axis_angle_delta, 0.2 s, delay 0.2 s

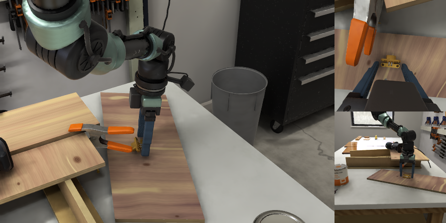R 346 275 710, -13 7 -99, 47 88 0, 60. Camera -71 -347 1295, 51 65 -56, 78 -62 -1

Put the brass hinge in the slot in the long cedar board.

position: 0.0 0.0 5.8; rotation: -0.32 0.81 0.48 0.1
